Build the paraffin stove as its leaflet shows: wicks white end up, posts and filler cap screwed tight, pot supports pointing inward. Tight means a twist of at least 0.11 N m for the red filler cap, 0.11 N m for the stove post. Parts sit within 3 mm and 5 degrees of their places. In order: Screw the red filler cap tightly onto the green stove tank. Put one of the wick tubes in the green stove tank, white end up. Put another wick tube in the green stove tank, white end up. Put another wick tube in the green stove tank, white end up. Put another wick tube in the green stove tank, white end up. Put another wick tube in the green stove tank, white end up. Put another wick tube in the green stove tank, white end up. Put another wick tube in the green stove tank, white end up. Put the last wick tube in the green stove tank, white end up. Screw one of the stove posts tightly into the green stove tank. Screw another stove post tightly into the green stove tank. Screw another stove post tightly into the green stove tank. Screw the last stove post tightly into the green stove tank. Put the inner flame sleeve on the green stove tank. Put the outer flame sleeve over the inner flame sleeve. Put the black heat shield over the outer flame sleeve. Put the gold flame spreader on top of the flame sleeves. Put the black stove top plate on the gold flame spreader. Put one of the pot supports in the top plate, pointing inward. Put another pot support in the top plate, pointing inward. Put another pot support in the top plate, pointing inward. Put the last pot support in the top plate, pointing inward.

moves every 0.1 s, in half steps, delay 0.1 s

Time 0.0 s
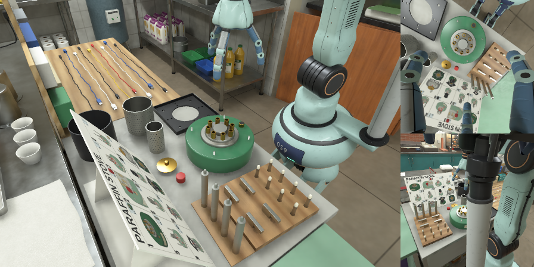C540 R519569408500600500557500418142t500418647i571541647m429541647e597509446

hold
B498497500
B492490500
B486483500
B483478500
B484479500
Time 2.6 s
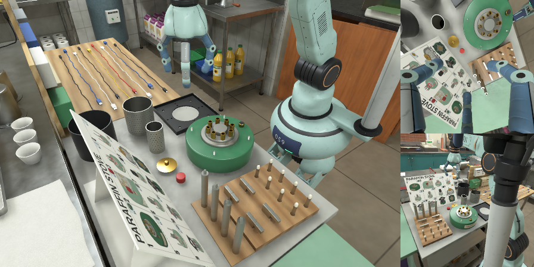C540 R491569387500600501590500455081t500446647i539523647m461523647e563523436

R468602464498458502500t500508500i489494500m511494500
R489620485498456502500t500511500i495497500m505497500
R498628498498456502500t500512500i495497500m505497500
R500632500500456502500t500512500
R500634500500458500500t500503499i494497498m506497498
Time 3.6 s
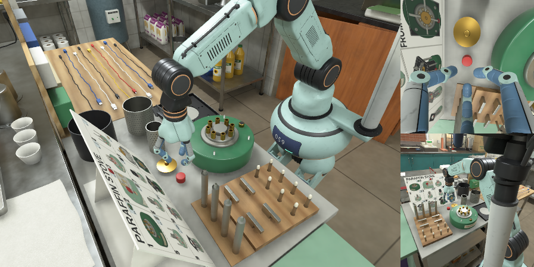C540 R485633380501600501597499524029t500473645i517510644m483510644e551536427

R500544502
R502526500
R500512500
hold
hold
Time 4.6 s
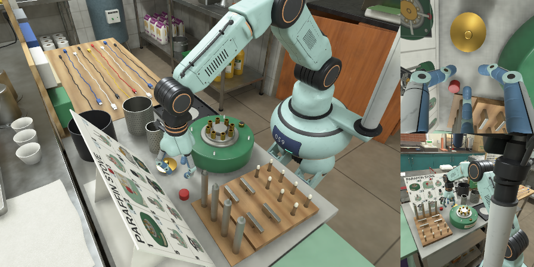C540 R485641380500600500597500524046t500469647i527515646m473515646e548539425

R513482453500552500500
R514486445500570500500
R511500451500564500500
R509512462500548500500
R505516480500526500500
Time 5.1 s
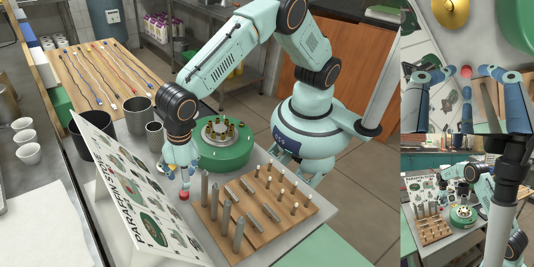C540 R489639367500600500595500470046t500469647i527515646m473515646e549543419

R503514492500512500500
hold
hold
hold
R500520494
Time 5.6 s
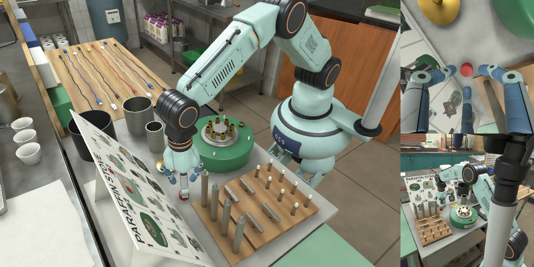C540 R489641366500600500594500465046t500469647i527515646m473515646e548544418

R501538490
R501534492
R500520496t500504500i496498500m504498500
R500516500t500505499i495497499m505497499
R500516500t500503500i497498500m503498500
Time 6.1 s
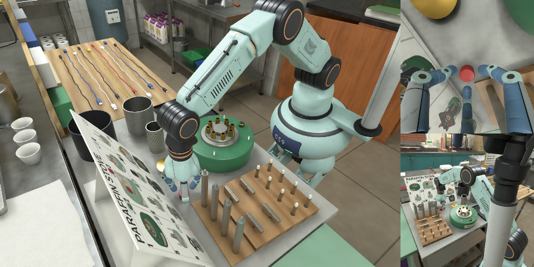C540 R489648364500600500594500465042t500471647i525514646m475514646e547547416

R500510500t500506498i494497498m506497498
Rt500500501i500501500m500501500
Rt500499501i501501501m499501501
Rt500503501i498499501m502499501
Rt500506500
Rt500506499i496497500m504497500
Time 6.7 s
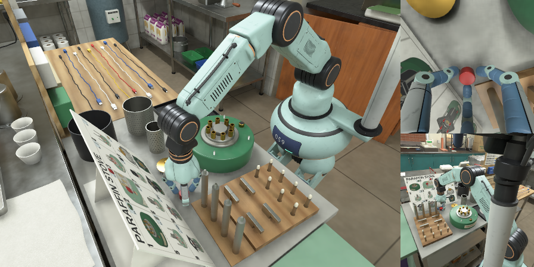C540 R489650364500600500594500465033t500476647i521513647m479513647e546548415

Rt500506500i496497500m504497500
Rt500501500i500499500m501499500
Rt500506498i493496497m507496497
Rt500511494i486492492m514492492
Rt500516492i481489489m519489489
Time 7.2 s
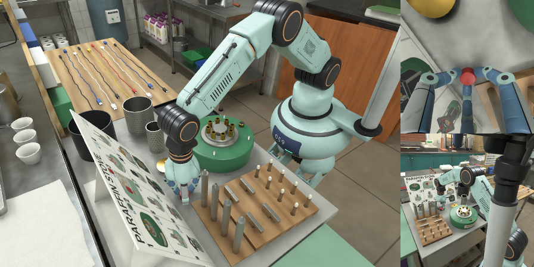C540 R489650364500600500594500465026t500481647i519511647m481511647e546548415

hold
Rt500514493m517490491
hold
hold
R500492500
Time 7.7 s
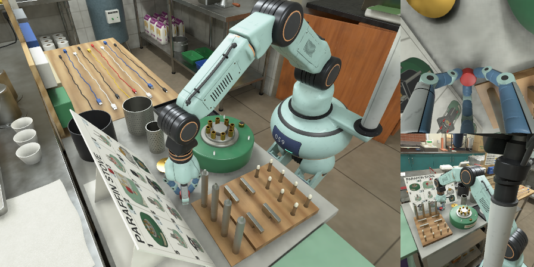C540 R489650364500600500594500465024t500482646i518511646m482510646e546548415

R500480500
R502454502500498500500
R506426506500494500500
R515400521500488500500
R528388536500482500500
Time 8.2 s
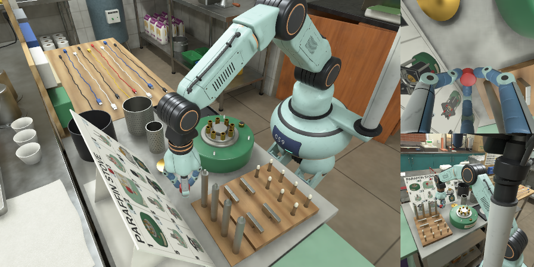C540 R489640365500600500594500467024t500482646i518511646m482510646e549543418

R544392559500478500500
R559410578500476500500
R570436593500474498500
R575460601502472498500
R579480606502472498500
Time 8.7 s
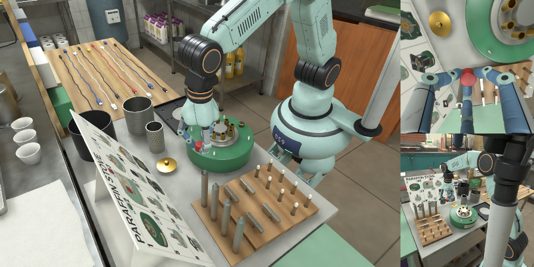C540 R502615382499600499599500487024t500482646i518511646m482510646e566523434

R581494610502472498500
R581504610502474498500m518491491
R581514610502476498500
R577528603502478498500
R570540591502482498500
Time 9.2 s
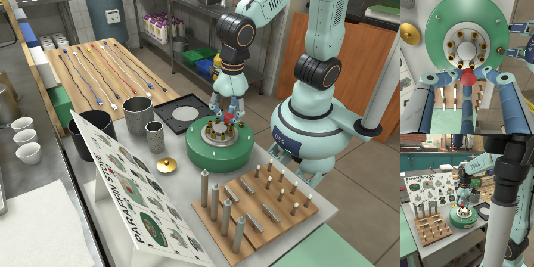C540 R523614410499600499599501511024t500482646i518511646m483511646e588511453

R550548564502488498500
R529550540
R513540519500498500500
R506528506
R504514502
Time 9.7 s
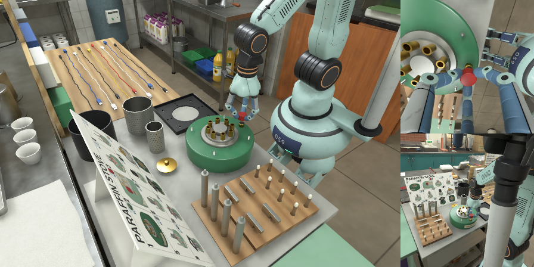C540 R535625426500600499598500521024t500482646i518511646m483511646e596510457

R500504500502500500500
hold
hold
hold
R500502500506500498500
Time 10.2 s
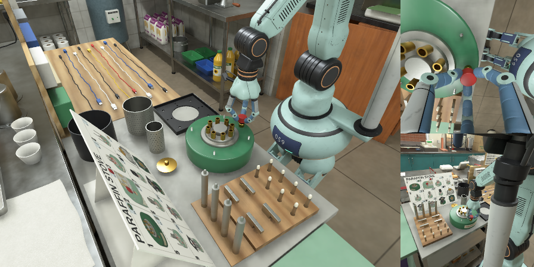C540 R535627426500600500598500521024t500482646i518511646m483511646e595510457

R500506498512500497500
R498508498t500513494i481491490
R498508500
R500510500
R502510500
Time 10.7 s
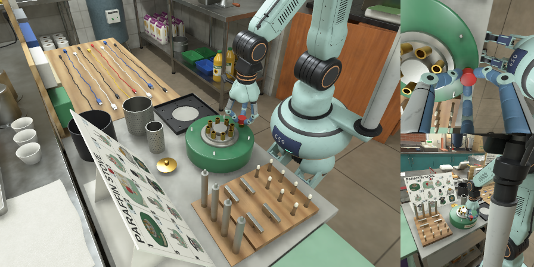C540 R535629426501600505598498521024t500482646i518511646m482511646e592510455

R500510500
R500510500
R500510500
R500508500
hold
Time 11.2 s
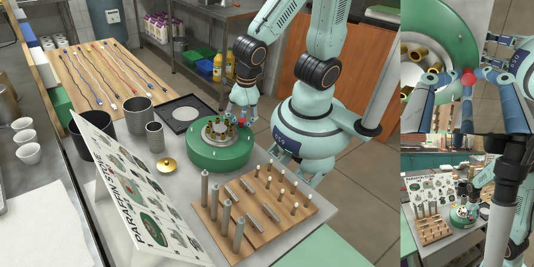C540 R535632426501600505598498521024t500482646i518511646m482511646e590511454

R500504500
hold
R500500500
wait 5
R498502500502546500500
R498502502502594500500
R498502502500612500500
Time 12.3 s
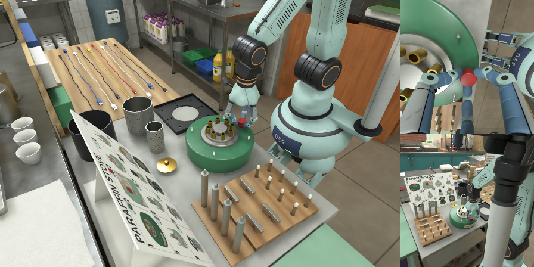C540 R535632426502600506600498508024t500483646i518511646m483511646e590511454

R500502504500614500500
R500502502502614500500
R500502502502614500500
R500500502500612500500
R502500502500614500500
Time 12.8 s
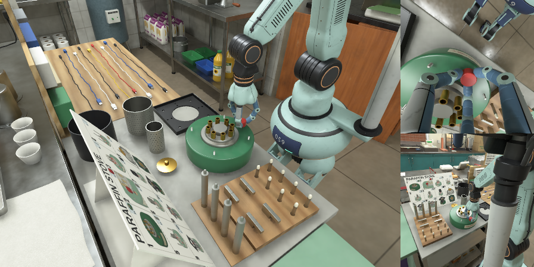C540 R535632426506600501556498417024t500483646i518511646m483511646e589511454

R502502502500612500500
R502502500502614498500
R502500500502614498500
R502502500500612498500i480492490m515488491
R502502500500614500500
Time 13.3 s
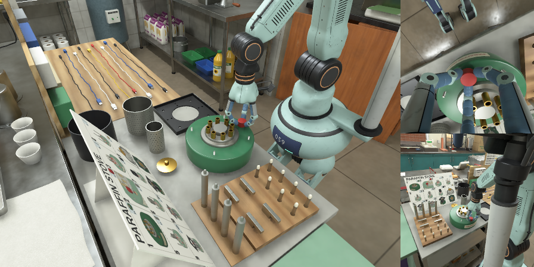C540 R536632427504600496455498411024t500482646i519510646m483512646e592510455

R502500498500614500500
R502500498500612500500
R500502498500614500500
R500500498500614500500
R500500498500612500500
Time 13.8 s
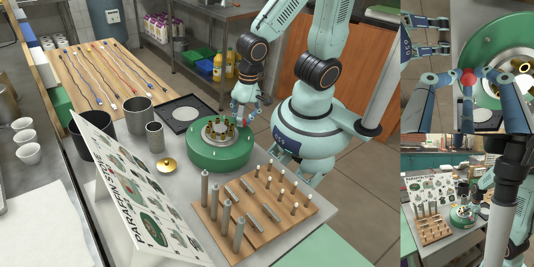C540 R536632426498600494400498496024t500482646i518511646m483511646e595510457

R500502496500612498500
R498500498500614498500
R498500498500616500500
R498502498500616500500
R498500498500614500500
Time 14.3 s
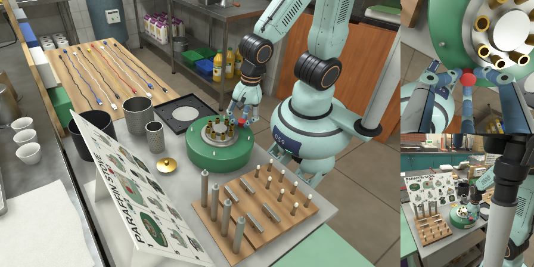C540 R536632426494600499448498585024t500482646i518511646m483510646e595510457

R496500498502606500500
R498500500502568500500
R498500500
R500500500500504502500
Rm518490490
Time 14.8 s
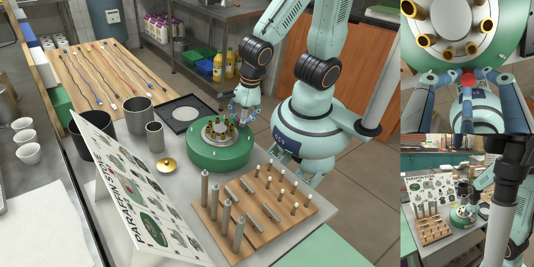C540 R536632426495600503517498599024t500482646i517511646m482510646e593510456

hold
Rt500510495i486493493m514493493
R500496500t500503499i495497498m505497498
R500490500500492498500t500499500i501500500m499500500
R498482502497454492500t500497500i502502500m497501500
R498474504495414488500t500496500i503502500m497502500
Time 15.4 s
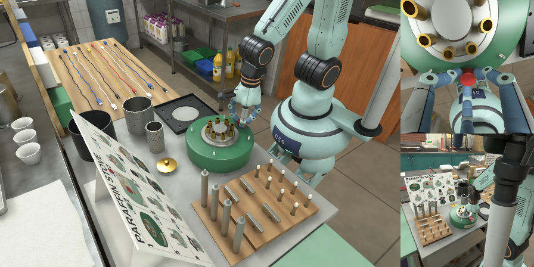C540 R536632426495600503515498599027t500480647i519512646m481511646e594510456

R500482504497396492500
R500496502500392498500t500497500i501500500m499501500
R500500500500390500500t500497500i501500500
R500500498500390500500
R500500500500392500500i501500500
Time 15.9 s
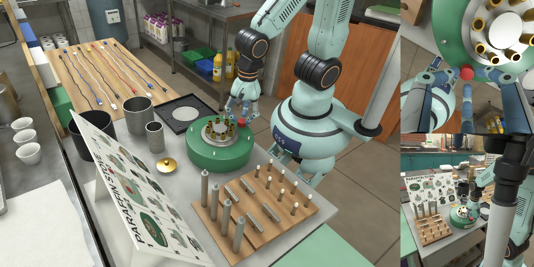C540 R536628426500600500424500565034t500475647i521513646m478512646e595510457

R500500500500390500500
R500500500500390498500
R500500500500394498500
R500500500500392500500
R500500500498390500500
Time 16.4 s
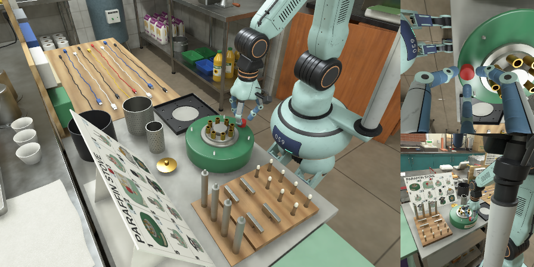C540 R536628426500600500402500479035t500474647i522513646m478512646e595510457

R500500500498390500500
R498500500500392500500
R500500500500390500500
R500500500500392500500
R500500500500392500500
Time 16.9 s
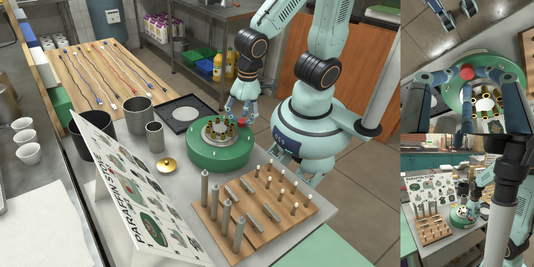C540 R536628426500600500477500403035t500474647i522513646m478512646e595510457

R500502500500392500500
R500512500500392500500
R500520500500400500500t500505500i496498500m504498500
R500516500500436500500
Rt500505500i496498500
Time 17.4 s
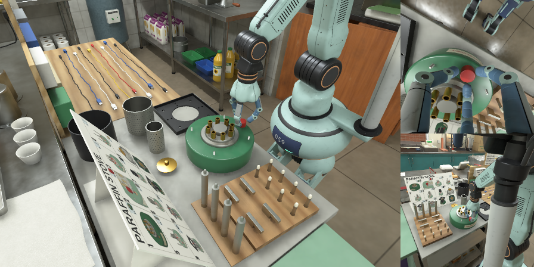C540 R536630426500600500562500422034t500475647i521513646m479512646e593510456

Rt500505500i501500500m504498500
Rt500501500i500499500m501500500
Rt500505497i493495497m507496497
Rt500509495i487492494m511493494
hold
R500500500500508500500i489494495
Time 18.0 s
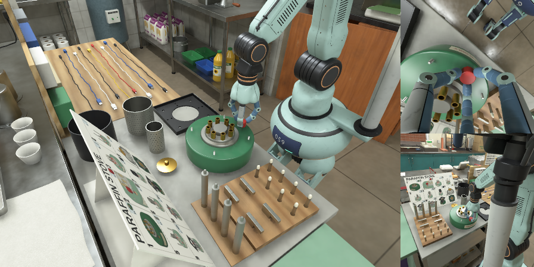C540 R536631426500600500569500428025t500480646i518511646m482510646e593510456

R500500500500548500500
R500500500500594500500
R500500500500614500500i488494495m511494495
R500500500500620500500t500510496i486493494m513493494
R500500500500618500500t500512495i485492493m514492493
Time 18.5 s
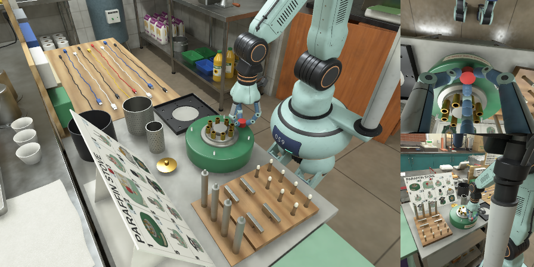C540 R536631426500600500508500400025t500480646i518511646m483510646e593510456

R500500498500618500500i484492492m515492492
R500500498500620500500
R500500500500620500500
R500500500502622500500
R500502498502618500500
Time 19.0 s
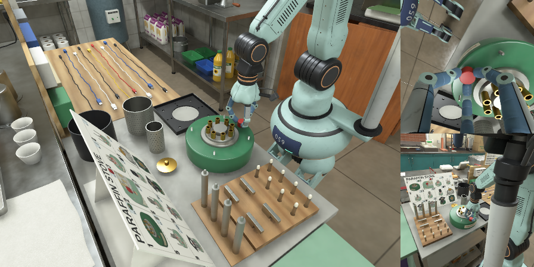C540 R536631426500600500414500449024t500480646i518510646m483510646e593510456

R498502498500620500500
R498500500500618500500
R498500500500618500500
R498502500500620500500
R498502500500618500500
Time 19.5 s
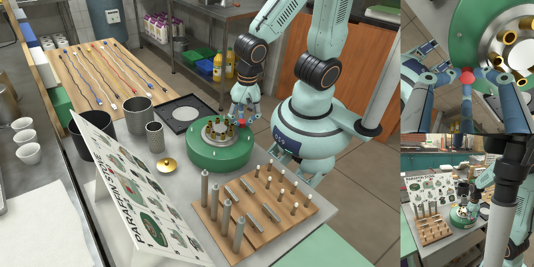C540 R536632426500600500417500555024t500480646i517510646m482509646e592510455

R498502500500610500500
R498502500502568500500
R498500500502524500500
hold
hold
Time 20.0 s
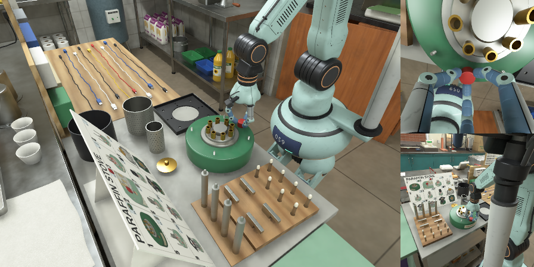C540 R536632426500600500466500594024t500480646i517510646m482509646e592510455

R498498500t500510496i489494495m512494494
R498492500500490500500t500503499i496498499m504498499
R500484500500450502500t500499500i501500500m499500500
R500480500498408502500t500497500i503501500m498502500
R500486500498386500500t500496500i504502500m498502500
R500496500500382498500t500496500i503502500m497502500
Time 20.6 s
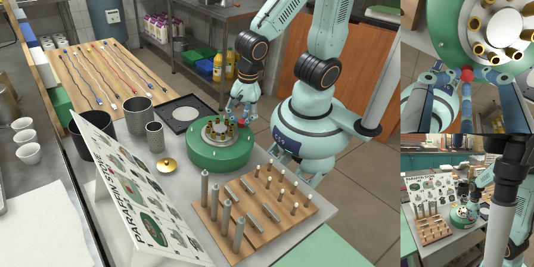C540 R536629426499600500436500576026t500479646i518511646m481510646e595510457

R500500500500382500500i502501500m498502500
R500502500500384500500
R500500500500382500500t500499500i501500500m499501500
R500500500500384500500
R500500500500382500500
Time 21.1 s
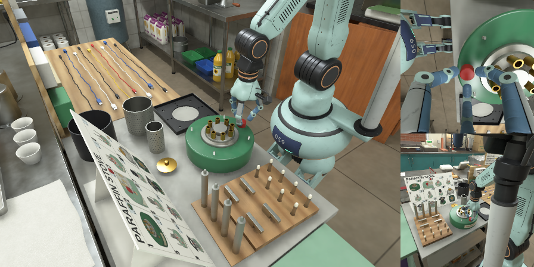C540 R536628426500600500406500467035t500474646i522513646m478512646e595510457

R500500500500384500500
R500500500500384500500
R500500500500382500500
R500500500500382500500
R500502500500382500500
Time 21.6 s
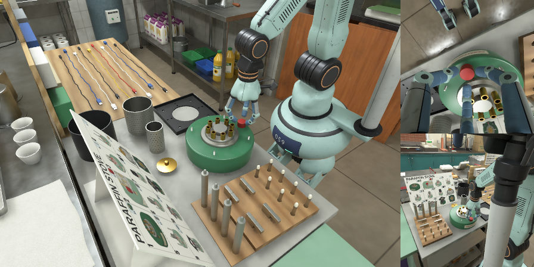C540 R536628426500600500475500403035t500474646i522513646m478512646e595510457

R500512500500384500500
R500520500500392500500t500505500i497498500m504498500
R500516500500432500500
R500506500500476500500t500505500i497498500m504498500
Rt500505500i497498500m504498500
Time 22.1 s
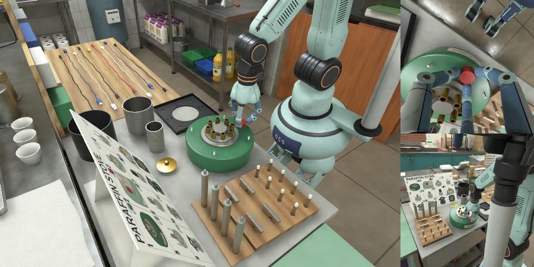C540 R536631426500600500564500424030t500478646i520511646m480511646e593510456

Rt500499500i501501500m502499500
Rt500507497i491495496m510495496
Rt500516492i481489490m519489489
Ri481489489
R500500500500508500500i483490491
R500500500500546500500
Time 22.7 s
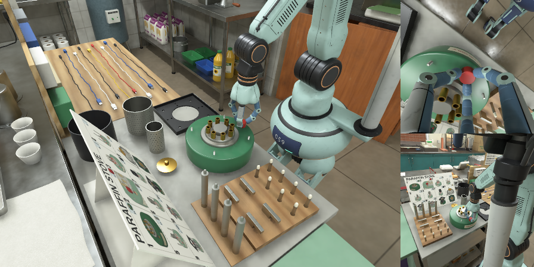C540 R536632426500600500565500424024t500480646i518510646m483510646e593510456

R500500500500586500500i483490490
R500500500500604500500t500516492i481489489m519489488
R500500500500608500500t500518491i478488487m522488486
R502500500500610500500t500520489i476486485m524486484
R502500500500610500500
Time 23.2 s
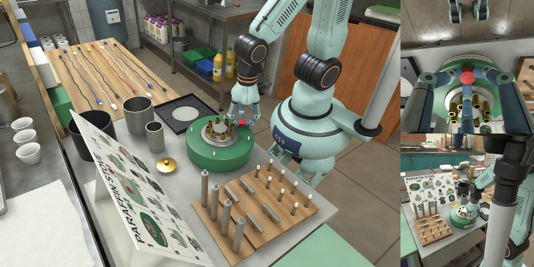C540 R536632426500600500478500402023t500480646i518510645m483509646e593510456

R500500498500610500500
R500500498500610500500t500520490
R500500498500610500500
R500500498500610500500
R500500498500610500500
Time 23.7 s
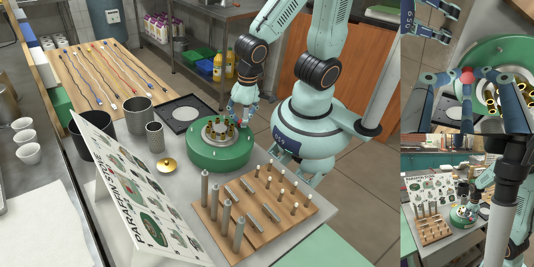C540 R536632426500600500409500459023t500480646i517510645m483509646e593510456

R500500498500608500500
R500500498500610500500
R500502498500608500500
R500502498500608500500
R498500498500602500500
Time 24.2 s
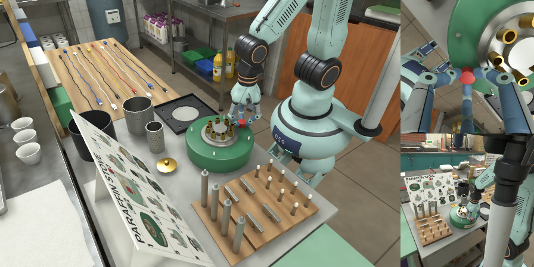C540 R536632426500600500417500556023t500481646i518510645m483509646e592510455

R498500498500564500500
hold
hold
hold
R498500500500516500500
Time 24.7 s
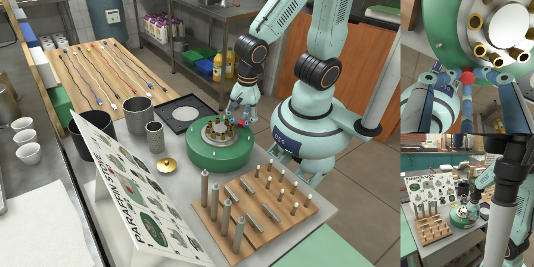C540 R536632426500600500445500584023t500481646i517510645m483509646e592510455

R498502500500534500500
R498502498500542500500
R498500498500542500500
R498500500500540500500
R498502500500542500500
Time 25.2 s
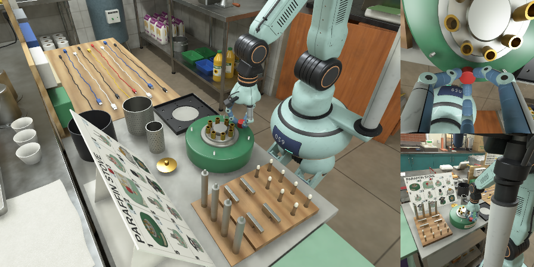C540 R536632426500600500474500597023t500481646i518510645m484510646e592510455

R498502500500542500500
R498500500500542500500
R498500500500542500500
R498502500500542500500i474490485m521482485
R498502500500540500500
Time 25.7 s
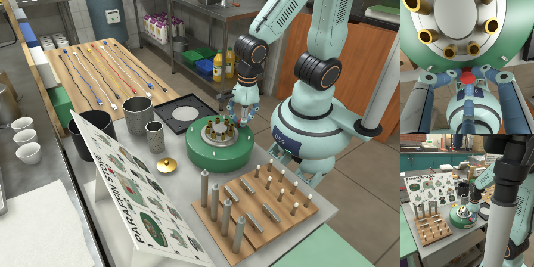C540 R536632426500600500513500599023t500481646i519506645m486513645e592510455

R498500500500538500500i473493485m519479484
R498500500500526500500
Ri472494485m519478484
R500500500500494500500
R500500500500492500500i472495485m519477484
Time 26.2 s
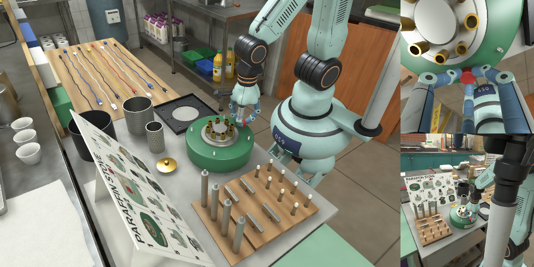C540 R536632426500600500533500594023t500481646i519507645m485513645e592510455

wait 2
Ri472495485m519477484
Rt500510496i486496494m511490494
R500498500t500501500i500499500m501500500
Rt500498500i502501500m498501500
R500498500t500497500i503502500m497501500
R500492500
